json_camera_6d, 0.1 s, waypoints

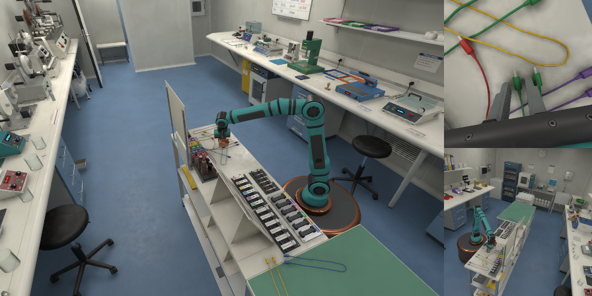R -2 -39 1697, -3 66 75, 99 -8 10, 24. Camera 981, -1 -81 -59
{"arm": {"position": [-0.002, -0.039, 1.697], "rotation": [-0.128, -0.748, 0.651, 0.991, -0.079, 0.104], "gripper": 0.024}}

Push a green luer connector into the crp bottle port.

{"arm": {"position": [-0.002, -0.038, 1.697], "rotation": [-0.125, -0.746, 0.654, 0.992, -0.078, 0.101], "gripper": 0.000}}
